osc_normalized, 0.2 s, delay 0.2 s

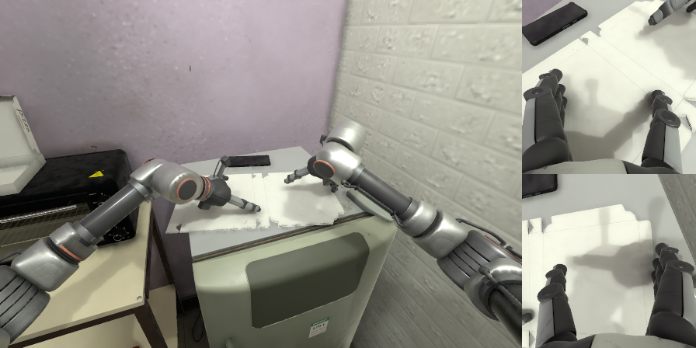R 739 -271 38, 55 7 -83, -7 -99 -13, 126, tips 0 -76 145, 23 74 147, 0 74 147, -23 75 146. L 718 -34 25, 55 -57 -61, -77 -63 -11, 126, tips 0 75 145, 23 -74 147, 0 -74 147, -23 -75 147. Base. Head -9 32. Camera 137 -14 454, 84 -13 -52, -16 -99 0

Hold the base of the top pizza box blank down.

[0.003, 0.030, 0.005, 0.000, 0.000, 0.000, -1.00, 0.000, 0.000, 0.000, 0.000, 0.000, 0.000, 0.000, 0.000, 0.000, 0.000, 0.000, 0.000, -0.003, 0.000, -0.013, 0.000, 0.000, 0.000, -1.00, 0.000, 0.000, 0.000, 0.000, 0.000, 0.000, 0.000, 0.000, 0.000, 0.000, 0.000, 0.000, 0.000, 0.000, 0.000, 0.000, 0.000]
